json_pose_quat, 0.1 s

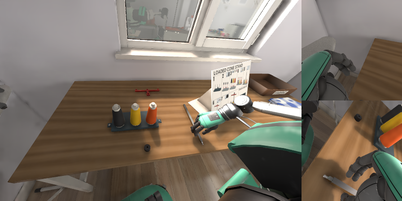R 255 -415 29, 1 0 -100, 37 93 0, 30, tips 15 24 124, 23 69 125, 6 70 125, -10 40 66, -21 39 60. L 522 224 256, 21 -43 -88, -91 -41 -1, 58, tips 15 -10 125, 24 -83 126, 6 -83 126, -10 -40 66, -22 -40 59. Base. Head -28 34. Camera 163 -41 476, 61 -38 -69, -45 -89 9
{"right": {"position": [0.255, -0.415, 0.029], "rotation": [0.006, 0.191, 0.982, 0.000], "gripper": 0.030, "thumb": [0.015, 0.024, 0.124], "index": [0.023, 0.069, 0.125], "middle": [0.006, 0.070, 0.125], "ring": [-0.010, 0.040, 0.066], "little": [-0.021, 0.039, 0.060]}, "left": {"position": [0.522, 0.224, 0.256], "rotation": [0.130, 0.812, -0.528, 0.212], "gripper": 0.058, "thumb": [0.015, -0.010, 0.125], "index": [0.024, -0.083, 0.126], "middle": [0.006, -0.083, 0.126], "ring": [-0.010, -0.040, 0.066], "little": [-0.022, -0.040, 0.059]}, "base": [0.000, 0.000, 0.000], "head": [-0.480, 0.594]}

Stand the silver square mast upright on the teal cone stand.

{"right": {"position": [0.254, -0.413, 0.018], "rotation": [0.007, 0.191, 0.982, 0.000]}, "left": {"thumb": [0.015, -0.009, 0.125], "middle": [0.006, -0.082, 0.126], "little": [-0.021, -0.040, 0.059]}}
